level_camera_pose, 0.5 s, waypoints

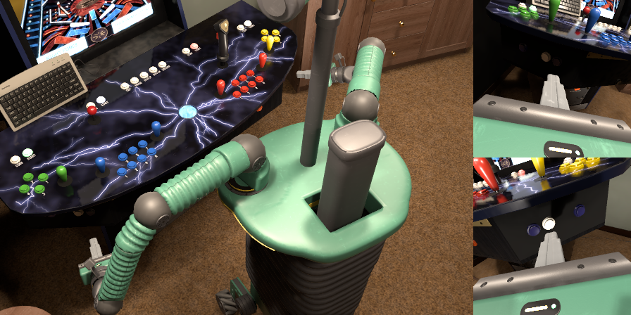R 260 1354 1720, -90 26 35, 36 0 93, 0. L -453 1334 863, -37 26 89, 92 0 39, 0. Base. Camera 2280, -1 74 68, 100 1 0
R565839680410526535536500593000 L387834466463526589592500539000 B500500500

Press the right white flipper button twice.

R575836672410526536538500593042 L387834466462526589592500539042 B500499500
